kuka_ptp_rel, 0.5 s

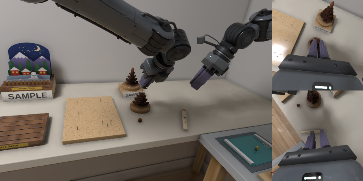R joints -11 33 -10 106 -64 -36 -158, 342 -199 134, 20 42 -88, 90 -43 0, 19. L joints 37 12 -98 85 5 -80 -79, 413 -28 117, 61 11 -79, 18 -98 0, 11. Torso joints 640. Base. Camera -144 221 354, 85 -33 -41, -32 -94 10

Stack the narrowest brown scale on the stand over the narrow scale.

L: PTP_REL {A1 -0.07, A2 0.02, A3 0.87, A4 -0.92, A5 -0.51, A6 0.94, A7 -0.34}
L: GRIP(9.4)
